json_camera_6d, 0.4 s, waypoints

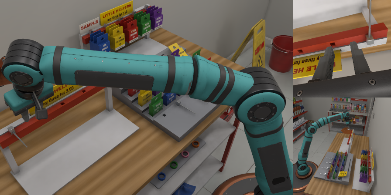R -321 45 822, -25 54 80, -69 48 -54, 30. Camera 854, 2 -74 -68
{"arm": {"position": [-0.321, 0.045, 0.822], "rotation": [0.679, 0.689, -0.252, -0.689, 0.481, -0.542], "gripper": 0.030}}

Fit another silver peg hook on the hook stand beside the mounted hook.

{"arm": {"position": [-0.185, 0.007, 0.893], "rotation": [0.671, 0.699, -0.245, -0.694, 0.477, -0.539], "gripper": 0.030}}
